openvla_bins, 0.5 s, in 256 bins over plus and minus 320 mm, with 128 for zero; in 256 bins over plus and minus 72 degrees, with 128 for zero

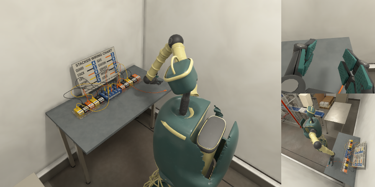R 185 -139 2118, 51 -3 86, 59 74 -33, 60. Base. Camera 2212, 1 -78 -63

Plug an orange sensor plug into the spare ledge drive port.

153 140 142 117 143 95 136 128 128 128
